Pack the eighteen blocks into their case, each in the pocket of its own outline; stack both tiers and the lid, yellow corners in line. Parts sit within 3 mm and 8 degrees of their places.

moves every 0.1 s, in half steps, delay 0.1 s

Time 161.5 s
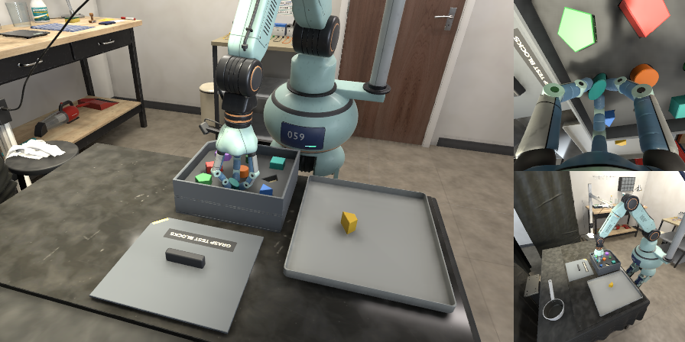C530 R492609419497600499587503549020t500480647i515509646m485508646e519477466

Rt500498500i502501500m498501500
R500496500t500496500i504502500m496502500
R500486500
R500474500
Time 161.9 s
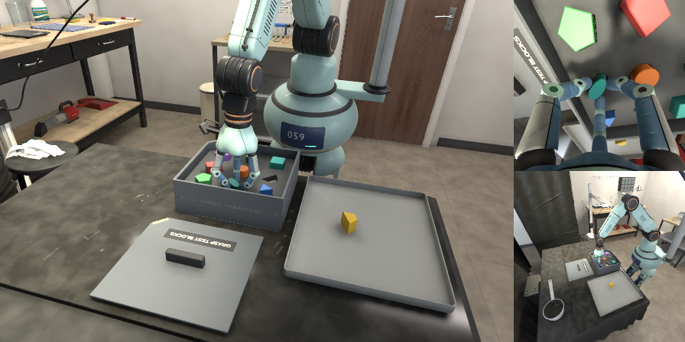C530 R492608419497600499587503549026t500477647i518510646m483510646e520476466

R502460500m498501500
R509454498500502500500i501501501m498501501
R531470493500506500500i502501501
R557488486500510498500
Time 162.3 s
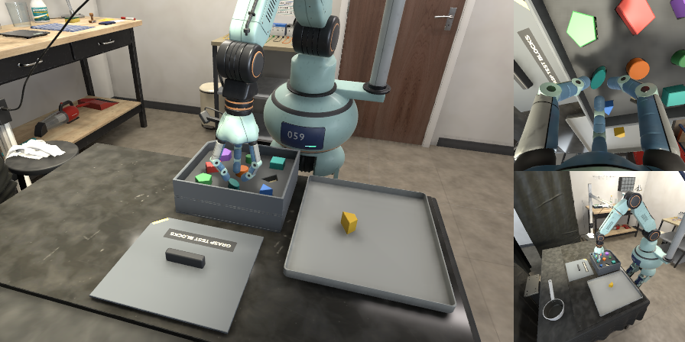C530 R493600419497600499588503548031t500476647i520511646m480512646e523471470

R582496480500512498500
R597500477500516498500m499500500
R605500475500518498500
R605500475499518498500
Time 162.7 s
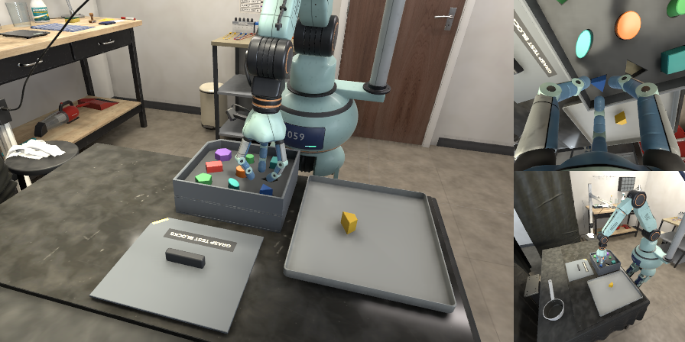C530 R512599414497600500593503538032t500476647i521512647m479512647e532470468

R605504475499518496500
R608512474499518496500
R603526475501518496500
R597540477500516498500
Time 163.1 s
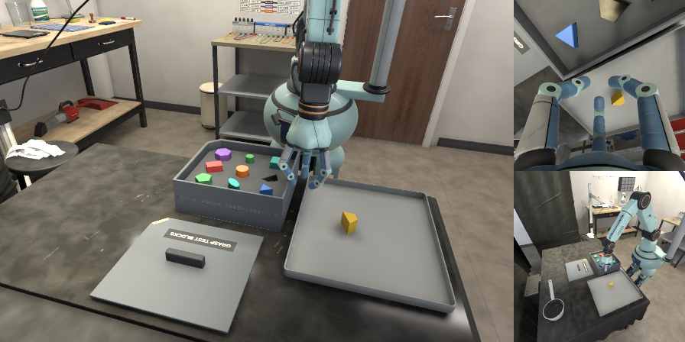C530 R535601409498600500597502525032t500476647i521512647m479512647e541472464

R590552478499514498500
R584556478499514496500
R562546485501510496500
R539532491499506498500
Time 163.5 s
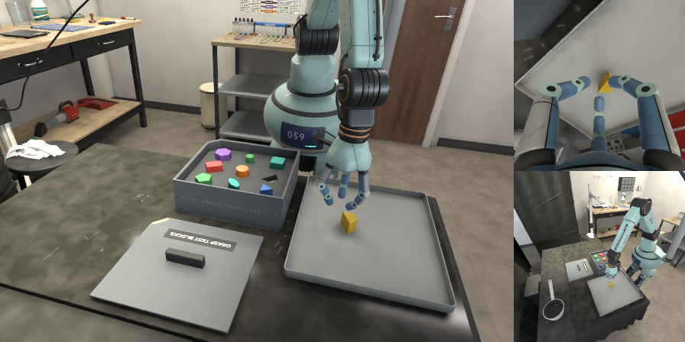C530 R554612404499600501599500514032t500476647i521512647m479512647e549480455

R519516497498504500500
hold
R500500500
hold
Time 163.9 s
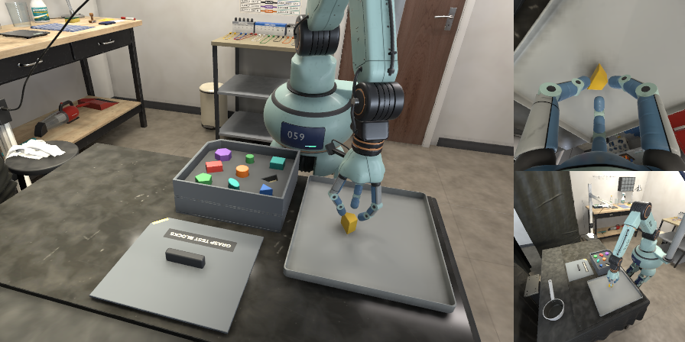C530 R558615403500600500599500512032t500476647i521512647m479512647e551482454

R500502500
R500514500
R500528500
R500528500
R500520500
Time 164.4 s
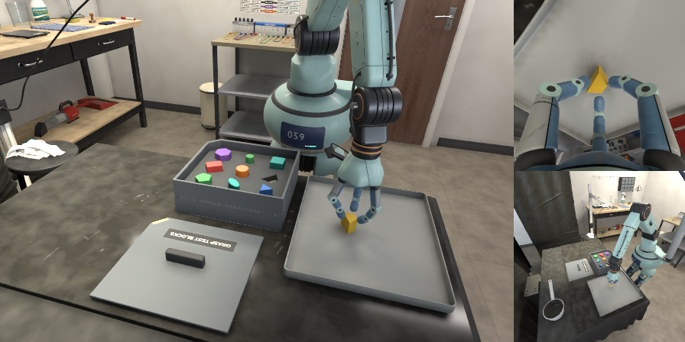C530 R558618403500600500599500512032t500476647i521512647m479512647e551484453

R500510500
hold
hold
R500500500t500506500i495497500m505498500
hold
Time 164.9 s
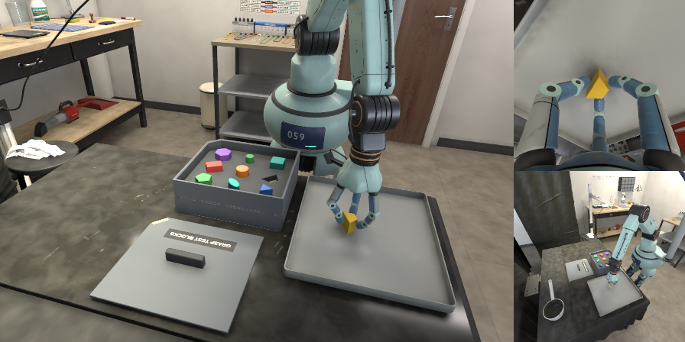C530 R558621403500600500599500512032t500476647i521512647m479512647e551486451

Rt500506500m505497500
Rt500502499i499499499m501499499
Rt500505497i494497497m505497497
Rt500508496i489494495m510494495
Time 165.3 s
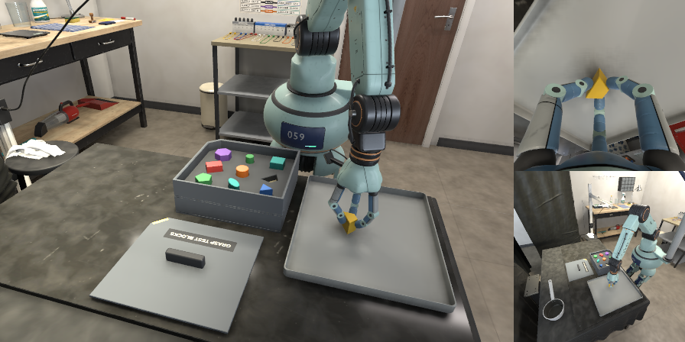C530 R558621403500600500599500512024t500481647i518510647m482511647e551486451

R500498500t500511495i487492493m513492493
R498488500t500510496
R493472502500504500500i488493494
R478452513500516500500m512493494
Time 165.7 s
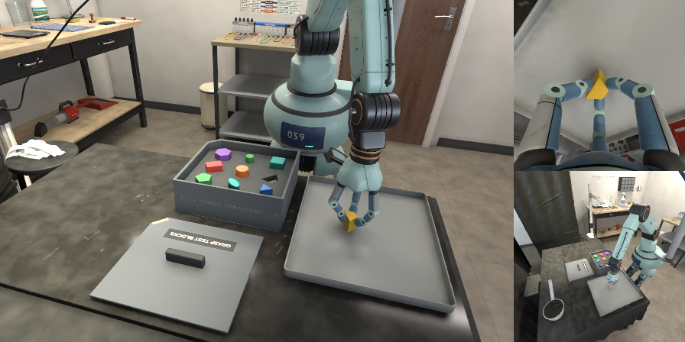C530 R558619403500600500599500511022t500482646i517509646m483510646e551485452

R463438524500528500500
R446432534500542500500
R432434540502552499500
R424436547502556499500
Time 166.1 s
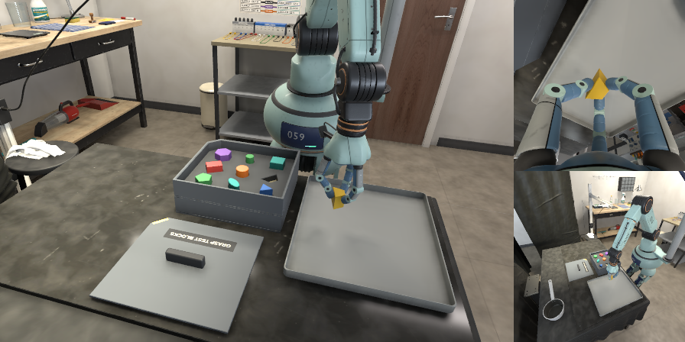C530 R548606409500600499599500486022t500482646i517510646m483510646e546475461

R422442546502558500500
R420456548502560500500
R419472549502562500500
R419492549500562500500
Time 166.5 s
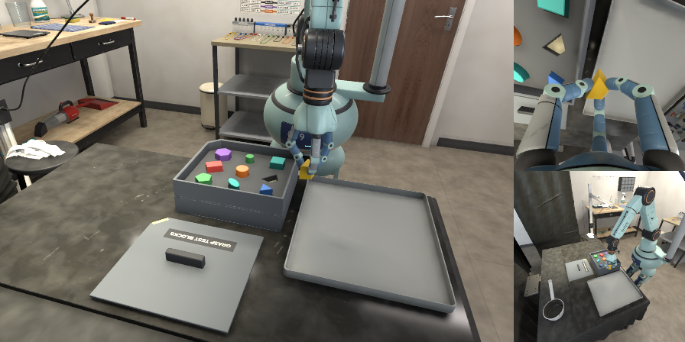C530 R531595419501600500583499444022t500482646i517510646m483510646e539465473

R422510546500558500500
R437530537502548500500
R454544527501536502500
R473540516501520502500
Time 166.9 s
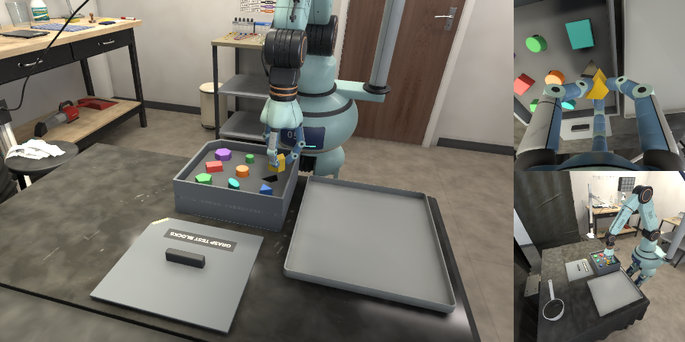C530 R516598429501600500554499416022t500482646i517510646m483510646e533464477

R488528507502508500500
R498514501500502500500
hold
R500500500500500502500
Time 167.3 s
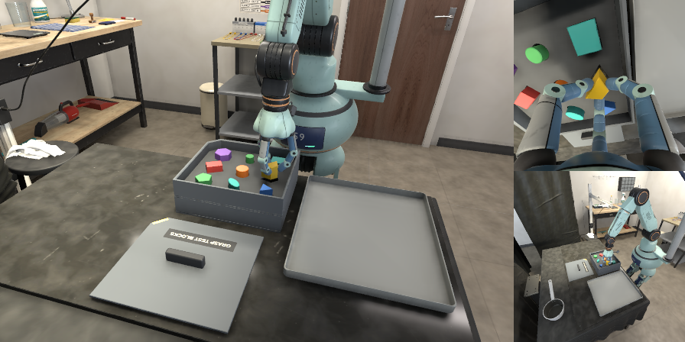C530 R513604430501600500549500413022t500482646i517510646m483510646e530467473

R500500500
hold
hold
R500504500500498498500
R502506499502498499500
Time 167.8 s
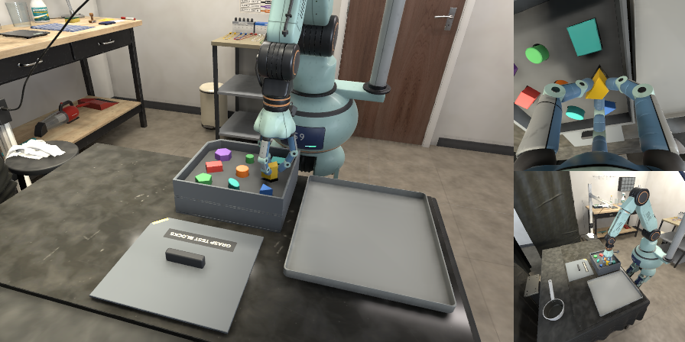C530 R513604430500600500549500413022t500482646i517510646m483510646e530467473

R500508498
R500510500500498500500
R500510502
R500510500m513494494
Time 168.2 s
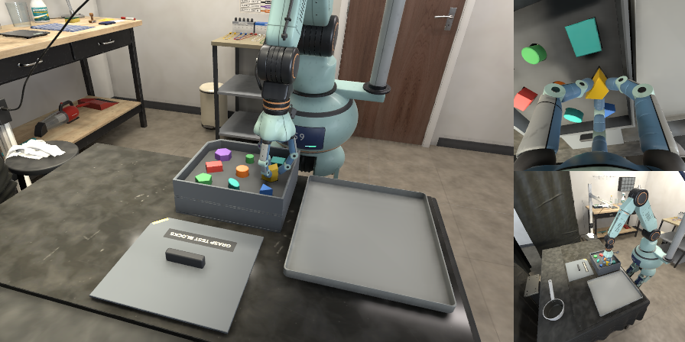C530 R514606430501600501550501413022t500482646i517510646m483510646e529468471

R500510500
R500510500
R500510500
R500508500
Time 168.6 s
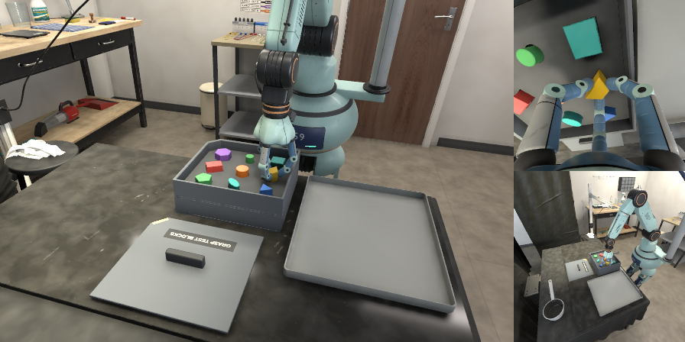C530 R514608430501600501550501413022t500482646i517510646m483510646e529469470

R500504500
hold
hold
R500502500t500505498i494496497m506497497
Rt500499500i499500500m501500500
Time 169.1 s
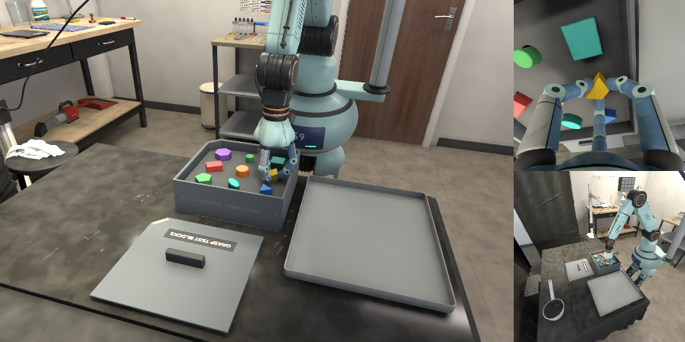C530 R514609430501600501550501413022t500482646i517510646m483510646e528470470

Rt500498500i502501500m498501500
R500496498t500496500i504502500m497502500
R500486498
R500476500
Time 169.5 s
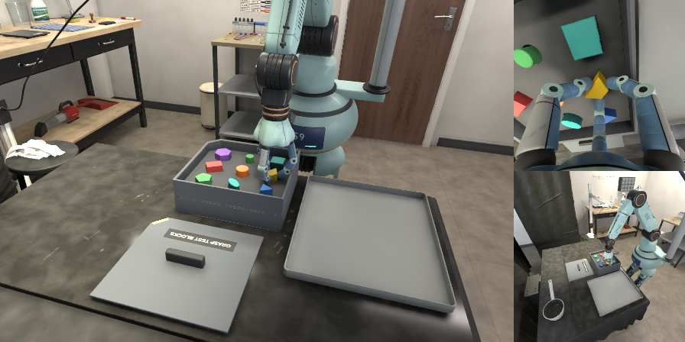C530 R514608430501600501550501413029t500478647i519510646m480512646e529469470

R499464498500502500500t500499500
R494456492500504500500t500499500
R480466474500510500500t500499500i500501500
R466484456500516500500t500499500m499500500
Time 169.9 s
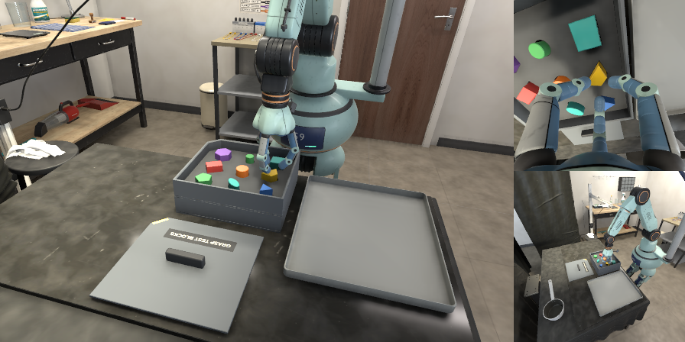C530 R512600429501600501548500412031t500477647i521512646m480512646e530466474

R452496438500524500500
R443500425500530500500
R440500421500532500500
R438500418500532502500
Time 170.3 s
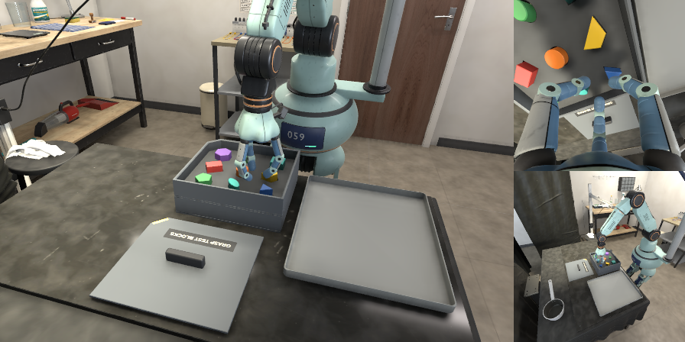C530 R500599412501600501527501404032t500476647i521512646m479512646e524474467

R438500418498532501500
R440502421498530501500
R438510420498530501500
R440522421498530501500
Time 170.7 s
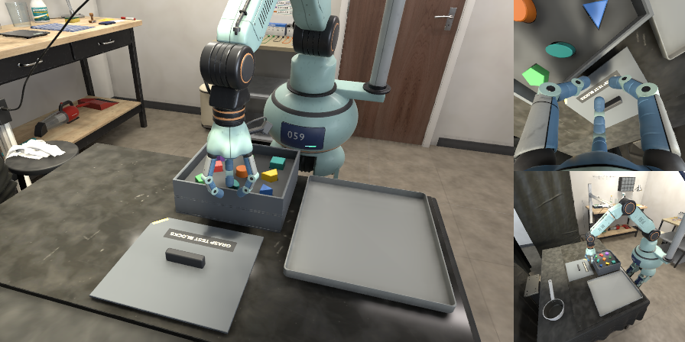C530 R486600394501600501504501400033t500476647i521512646m479512646e517486457

R443536424498530501500
R446548428498528501500
R449554433498526501500
R454554439498524501500
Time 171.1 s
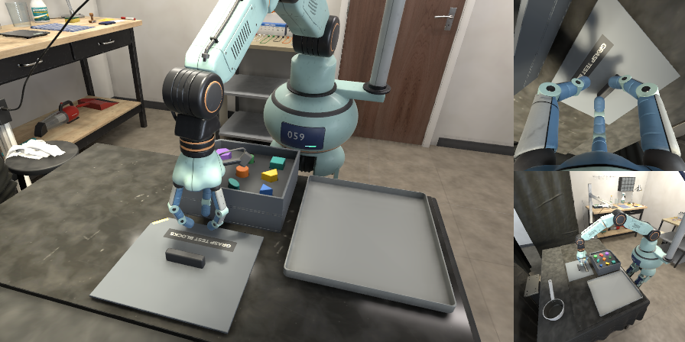C530 R475608380501600501484501401033t500476647i521512646m479512646e512502450

R466544454498518501500
R479530470498512501500
R489514485
hold
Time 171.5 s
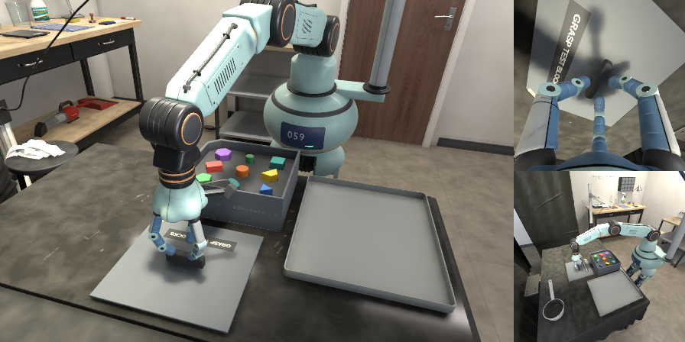C530 R469616372500600500472500404033t500476647i521512646m479512646e507523444

R500500500
R500500500500500500500
hold
R500500500
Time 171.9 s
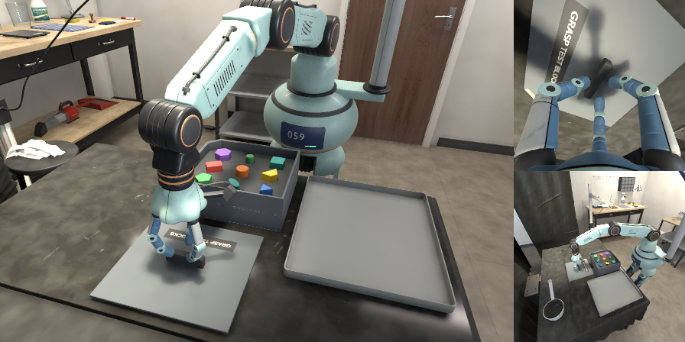C530 R469616371500600500472500404033t500476647i521512646m479512646e507524444

hold
R500504500
R498510500
R498520500500498500500
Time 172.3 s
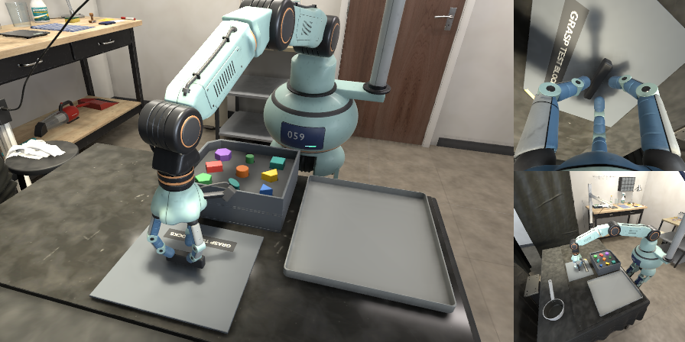C530 R469617371500600500472500404033t500476647i521512646m479512646e507524444

R498526500
R500526500
R500520500
hold
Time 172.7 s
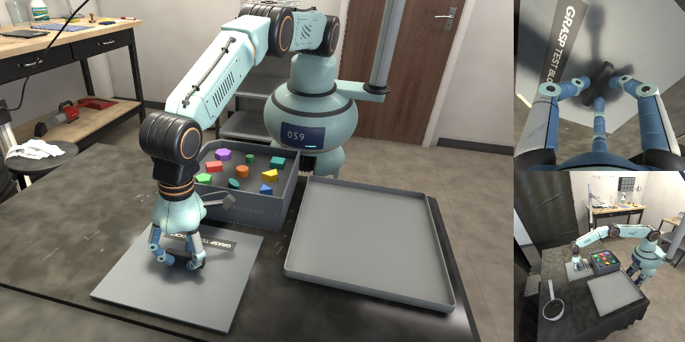C530 R468622371500600500473500404033t500476647i521512646m479512646e506528443

hold
R500500500
hold
Rt500506500i495497500m505497500
Rt500512500i490494500m510494500
Rt500512500i490494500m510494500
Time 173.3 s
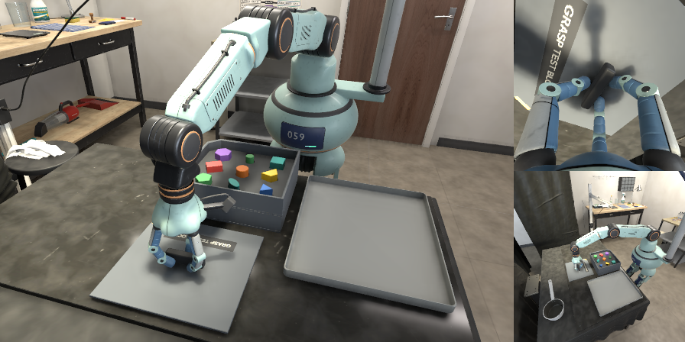C530 R468623371500600500473500404031t500477647i520512646m479512646e506529443

Rt500502499i498499499m502499499
Rt500510493i490492492m510493492
Rt500518488i481486484m519487485
R500498500t500522487i477484482m523485483
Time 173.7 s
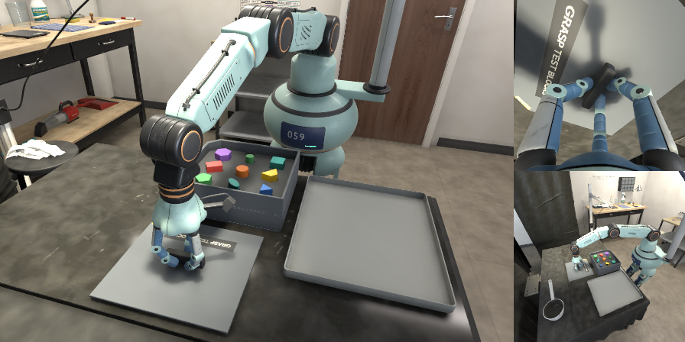C530 R468623371500600500473500404019t500481647i514510646m486510646e506529443

R500484500t500522487i482485486m517486487
R500468498t500524486i487484489m513485490
R500446498m511484490
R500430500t500523487i488483489
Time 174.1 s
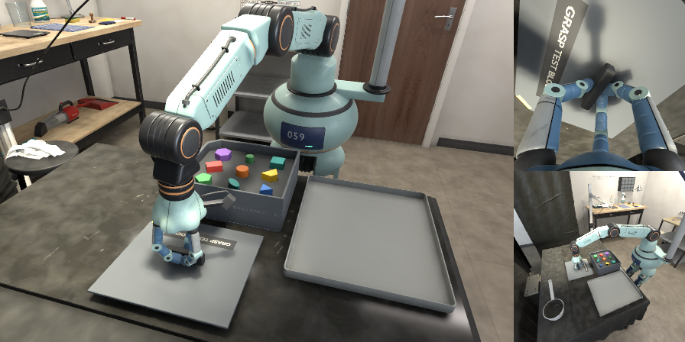C530 R468620371500600500473500404010t500482646i506508642m494508642e507527444

R500422502
R500422502i489483490m510483490
R500424502
R503426505t500524486i490482489m509483490
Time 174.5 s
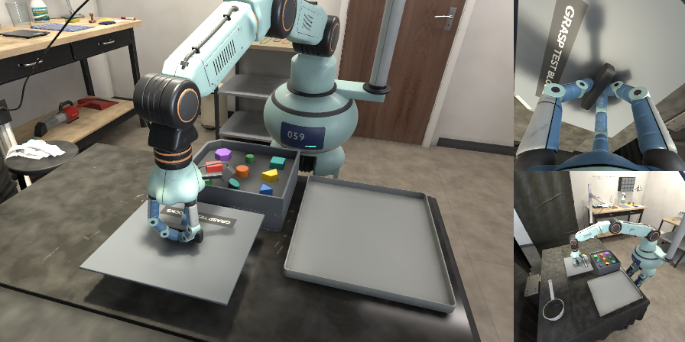C530 R468602371500600500473500404010t500482646i506508642m494508642e508515446

R508438518
R515458537i491482490m508483491
R523478562
R531490580i492482490m507482491
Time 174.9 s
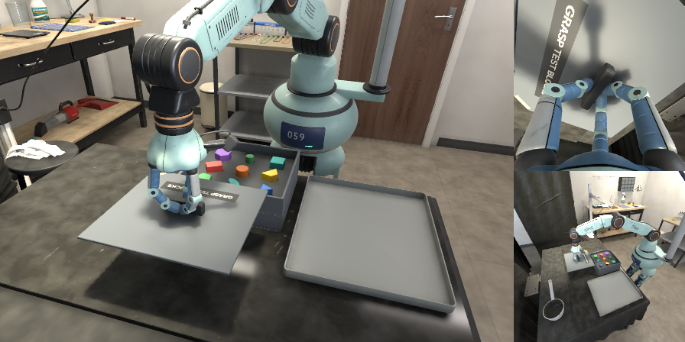C530 R470592375500600500473500404010t500482646i506508643m493508642e510505449

R537496590
R541496597t500525485i493482491m506482492
R541496599
R540498601t500526485i494481491
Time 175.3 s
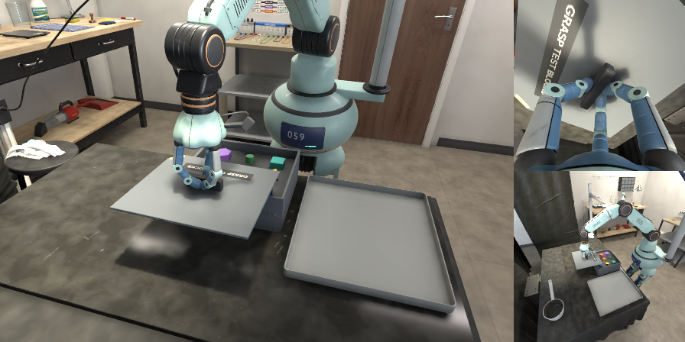C530 R479591397500600499473499404010t500481646i506507643m493507642e516480463

R542498602
R541498599500500500500i495481492m505482492
R539498597
R536498594t500527484i496481492m503482492
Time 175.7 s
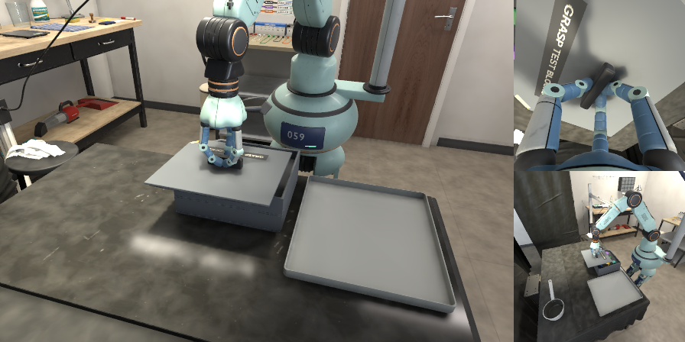C530 R488591419499600498473498404010t500481646i507507643m493507643e522467476

R530506576
R523516555
R514520535
R506516516
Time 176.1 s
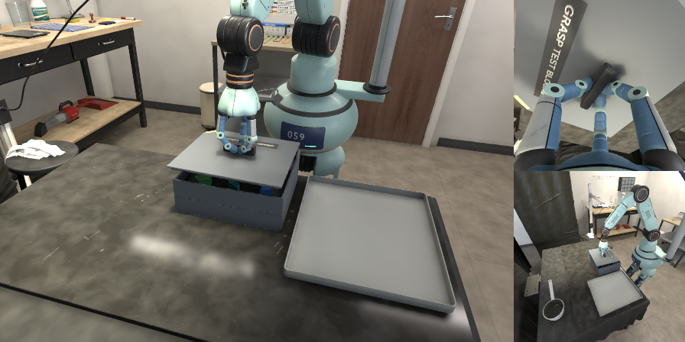C530 R494594434499600498473498404010t500481646i507507643m493507643e525463481

R503508505
R501502502
hold
hold
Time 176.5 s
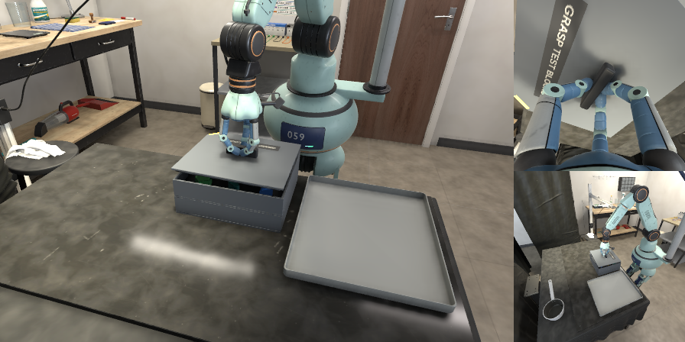C530 R494596435499600499473499404010t500481646i507507643m493507643e524464480

R500500500502500499500
R500506498502498499500t500527483m503482493
R499508496502498499500
R499508498
